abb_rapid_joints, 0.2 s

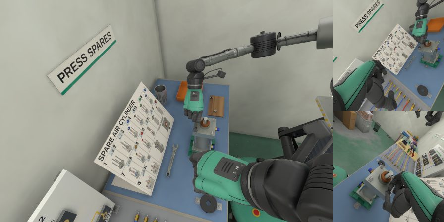R joints 67 20 -67 68 95 -73 -59, 512 8 182, -2 1 -100, -13 99 1, 3, tips 17 33 107, 18 59 108, 7 44 74, -9 40 66, -21 39 60. L joints 46 87 -30 118 91 -67 6, 439 322 362, 1 0 -100, -91 42 -1, 32, tips 16 -15 108, 16 -79 108, 6 -43 74, -10 -40 66, -21 -39 59. Torso joints 358. Base. Camera 475 453 729, 25 -63 -74, -96 -26 -10
T_ROB_R: MoveAbsJ [66.7,20.0,-66.8,67.6,95.1,-72.9,-59.0], vmax, fine, tool0;
T_ROB_R: g_MoveTo 3.3;
T_ROB_R: Set_thumb [17.2,33.0,106.9];
T_ROB_R: Set_index [18.2,58.8,107.9];
T_ROB_R: Set_middle [6.6,43.8,73.6];
T_ROB_R: Set_ring [-9.5,40.0,65.5];
T_ROB_R: Set_little [-21.0,38.8,59.8];
T_ROB_L: MoveAbsJ [45.8,86.8,-29.6,117.5,90.8,-66.7,5.6], vmax, fine, tool0;
T_ROB_L: g_MoveTo 31.6;
T_ROB_L: Set_thumb [15.9,-14.5,107.6];
T_ROB_L: Set_index [15.8,-78.8,107.7];
T_ROB_L: Set_middle [6.3,-43.5,74.1];
T_ROB_L: Set_ring [-9.5,-39.9,66.1];
T_ROB_L: Set_little [-21.4,-39.1,59.5];
Set_torso [357.8];
Set_base [0.0,0.0,0.0];

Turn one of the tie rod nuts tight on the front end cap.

T_ROB_R: MoveAbsJ [66.3,21.2,-66.9,70.0,93.6,-70.9,-55.5], vmax, fine, tool0;
T_ROB_R: g_MoveTo 2.8;
T_ROB_R: Set_thumb [17.4,32.3,106.2];
T_ROB_R: Set_index [18.6,54.8,107.9];
T_ROB_R: Set_middle [6.6,43.4,73.0];
T_ROB_R: Set_ring [-9.5,40.2,65.1];
T_ROB_R: Set_little [-20.8,38.7,59.7];
T_ROB_L: Set_index [15.5,-78.9,107.7];
T_ROB_L: Set_middle [6.3,-43.5,74.2];
T_ROB_L: Set_ring [-9.6,-39.8,66.1];
T_ROB_L: Set_little [-21.2,-39.1,59.5];
Set_base [0.0,-0.1,0.0];
